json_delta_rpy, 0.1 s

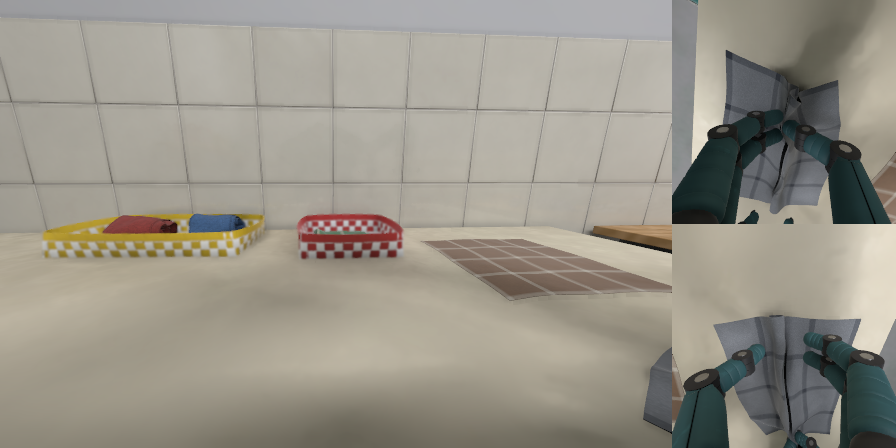R 275 -445 834, -2 -2 -100, -99 -15 2, 41, tips 0 -29 145, 12 29 146, -12 28 146. L 239 -271 829, 1 1 -100, 96 27 1, 0, tips 0 7 143, 12 -9 145, -12 -8 145. Base. Head -3 12. Camera 185 -5 933, 98 -5 -21, -5 -100 0

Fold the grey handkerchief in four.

{"right": {"position": {"x": -0.5, "y": -0.5, "z": 0.1}, "grip": 0.33}, "left": {"position": {"x": -0.5, "y": 0.0, "z": 0.0}}}
